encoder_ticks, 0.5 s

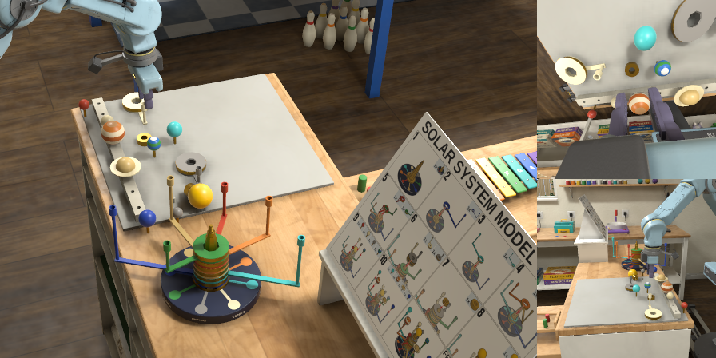R joints -29 42 1 84 -18 61 10, 575 286 126, 2 0 -100, 6 -100 0, 28. Torso joints 494. Base. Camera 239 -1226 1236, 29 70 -66, 94 -35 4
1719,2529,2055,3006,1843,2745,2163,28,494,0,0,2048

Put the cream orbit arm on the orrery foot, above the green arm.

1680,2619,2074,2878,1815,2811,2125,28,494,0,0,2048
